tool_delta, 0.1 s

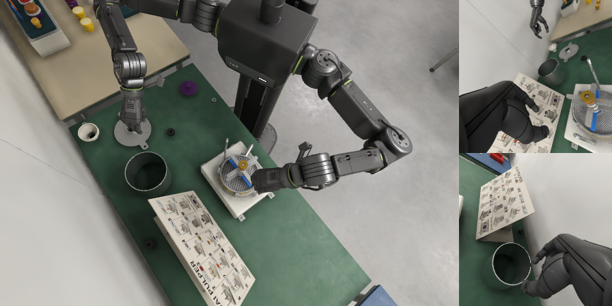R -230 779 388, -1 100 0, -12 0 -99, 19, tips 12 17 104, 13 61 105, 6 37 62, -9 34 56, -18 33 50. L 149 736 195, 0 100 0, 100 0 -2, 15, tips 13 -20 104, 12 -59 105, 6 -36 62, -8 -34 55, -18 -33 50. Base. Camera 1844, 7 93 36, 100 -7 0

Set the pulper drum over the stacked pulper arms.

R484515519499500476495t500503500i500496500m500500499r500500499l501500499 L509445523500500507496t500499500i500501500m500500500r500500500l500500500 B500500500
